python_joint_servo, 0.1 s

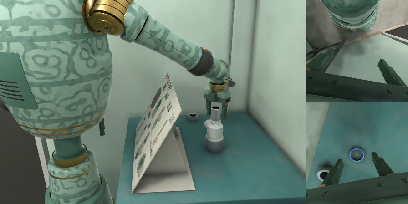R joints 49 39 -56 54 -144 87 1, 505 -406 43, 0 0 -100, -30 -95 0, 69. L joints -18 -1 -31 111 28 -115 67, 203 77 -3, 0 -1 -100, 0 100 -1, 110. Torso joints 453. Base. Camera -561 -718 537, 80 48 -36, 50 -86 -4
right.servo_j([0.848, 0.686, -0.974, 0.941, -2.520, 1.525, 0.012])
right.gripper.move(0.069)
left.servo_j([-0.307, -0.011, -0.549, 1.944, 0.481, -2.010, 1.173])
left.gripper.move(0.110)
torso.move(0.453)
base.move(0.000, 0.000, 0.000)

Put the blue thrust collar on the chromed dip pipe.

right.servo_j([0.841, 0.652, -0.969, 0.875, -2.514, 1.484, -0.003])
